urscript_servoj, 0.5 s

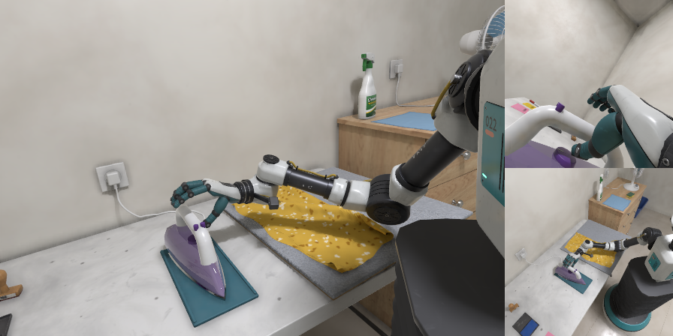R joints 24 27 89 112 -45 -73, 619 -192 152, 62 62 -48, 34 33 88, 80, tips 15 -1 124, 21 94 125, 4 94 125, -12 95 122, -26 92 108. Torso joints 270. Camera 255 386 491, 30 -90 -33, -95 -28 -9
servoj([0.4199, 0.4792, 1.5530, 1.9486, -0.7864, -1.2804])
rq_move(43)
set_thumb([0.015, -0.001, 0.124])
set_index([0.021, 0.094, 0.125])
set_middle([0.004, 0.094, 0.125])
set_ring([-0.012, 0.095, 0.122])
set_little([-0.026, 0.092, 0.108])
set_torso([0.270])

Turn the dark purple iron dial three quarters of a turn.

servoj([0.4157, 0.4658, 1.5285, 1.9619, -0.7944, -1.3196])
rq_move(42)
set_index([0.021, 0.095, 0.125])
set_little([-0.027, 0.095, 0.106])
